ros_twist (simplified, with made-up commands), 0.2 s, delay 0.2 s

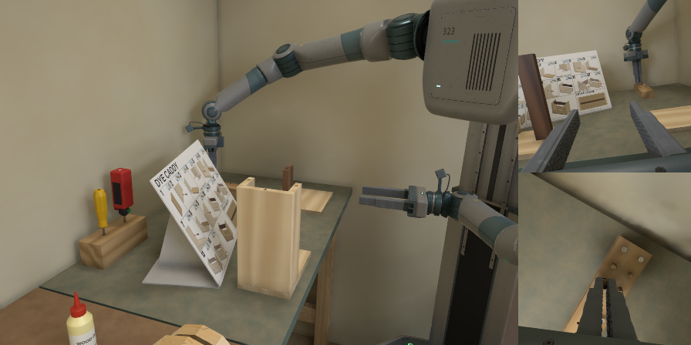R 495 -746 68, 0 0 -100, -48 -88 0, 6. L 235 -186 136, 67 -74 -1, -74 -67 0, 76. Base. Camera 1007 619 538, -44 -85 -30, -89 46 0

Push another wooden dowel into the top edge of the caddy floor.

right_twist: {linear: {x: 0.027, y: 0.144, z: 0.177}, angular: {x: 0.01, y: -0.01, z: 0.40}}
right_gripper: {position: 0.000}
left_twist: {linear: {x: 0.000, y: 0.000, z: 0.000}, angular: {x: 0.00, y: 0.00, z: 0.00}}
left_gripper: {position: 0.076}
cmd_vel: {linear: {x: 0.000, y: 0.000}, angular: {z: 0.00}}
